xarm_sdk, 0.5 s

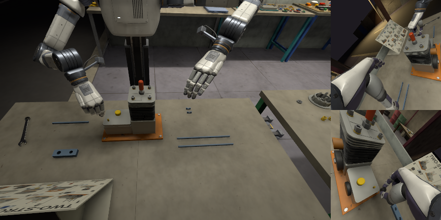R 538 -127 143, 0 0 -100, 80 61 0, 3, tips 15 33 124, 16 57 125, 7 45 62, -10 42 56, -22 42 51. L 547 253 271, 12 -12 -98, -69 70 -17, 96, tips 15 19 119, 21 -112 121, 4 -112 122, -12 -113 118, -28 -111 98. Base. Camera 993 80 626, -69 10 -72, 9 99 5
right.set_servo_cartesian([538.3, -126.7, 142.5, -179.8, 0.2, 127.3])
right.set_gripper_position(23)
right.move_thumb(15.3, 33.2, 123.9)
right.move_index(16.4, 57.0, 125.2)
right.move_middle(6.6, 44.6, 62.5)
right.move_ring(-10.4, 41.9, 56.0)
right.move_little(-21.8, 41.7, 50.8)
left.set_servo_cartesian([546.9, 252.7, 271.3, -170.0, 0.1, -135.4])
left.set_gripper_position(850)
left.move_thumb(15.2, 18.6, 119.3)
left.move_index(20.8, -112.0, 120.6)
left.move_middle(4.1, -112.2, 122.0)
left.move_ring(-12.4, -112.7, 118.3)
left.move_little(-28.0, -110.5, 98.0)
base.move(0.0, 0.0, 0.0)

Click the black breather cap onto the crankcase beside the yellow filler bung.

right.set_servo_cartesian([532.4, -105.2, 118.9, -180.0, -0.1, 129.6])
right.set_gripper_position(0)
right.move_thumb(16.0, 43.5, 120.9)
right.move_index(18.0, 46.8, 121.5)
right.move_middle(6.6, 44.6, 62.3)
right.move_ring(-9.9, 41.4, 56.5)
right.move_little(-21.2, 41.3, 51.0)
left.set_servo_cartesian([546.8, 252.7, 271.3, -170.0, 0.1, -135.4])
left.move_thumb(15.2, 18.8, 119.1)
left.move_ring(-12.4, -112.9, 118.2)
left.move_little(-28.3, -110.3, 97.5)
base.move(0.0, -0.1, 0.0)
